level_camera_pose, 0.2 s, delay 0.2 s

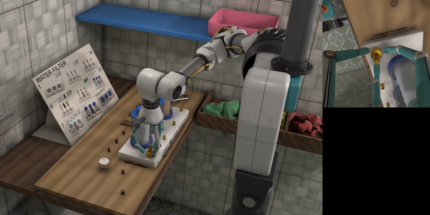R -1 845 1158, 2 100 10, -43 -8 90, 37, tips 0 -24 199, 22 13 199, -21 13 199. Base. Camera 1702, 2 50 87, 100 -5 0
R500711539502600510457492590037t500500500i500500500m500500500 B500500500

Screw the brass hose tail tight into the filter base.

R500713539500600500427500569037m500499500
